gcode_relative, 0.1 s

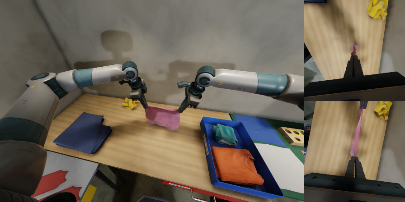R 599 -89 231, 14 21 -97, 99 0 14, 4. L 602 133 230, 13 -22 -97, 99 0 13, 3. Base. Camera 140 14 682, 75 12 -65, 16 -99 0

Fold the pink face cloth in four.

T1 G91 G1 X-9.8 Y-1.0 Z-9.7 A0.0 B0.0 C0.0 S0.0
T2 G91 G1 X-9.4 Y0.2 Z-9.1 A0.0 B0.0 C0.0 S0.0
